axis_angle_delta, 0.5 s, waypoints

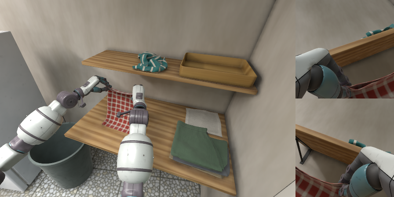R 911 -104 1037, 77 33 -55, 56 9 83, 0, tips 21 47 154, 31 65 156, 6 63 155. L 913 105 1040, 77 -36 -53, -54 8 -84, 0, tips 22 -47 155, 31 -64 155, 6 -61 154. Base. Camera 246 -393 1504, 78 26 -57, 33 -94 2

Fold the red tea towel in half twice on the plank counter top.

right position: -0.3 0.1 6.2; rotation: 0.03 -1.00 0.04 8.2; thumb: 0.2 2.3 -0.8; index: -0.2 -1.6 -0.6; middle: 0.1 -0.7 -0.4
left position: -0.2 -0.1 6.0; rotation: 0.02 -1.00 -0.02 8.3; thumb: 0.1 -2.5 -0.9; index: -0.2 1.5 -0.6; middle: 0.0 0.5 -0.3
base: 0.0 0.0 0.0
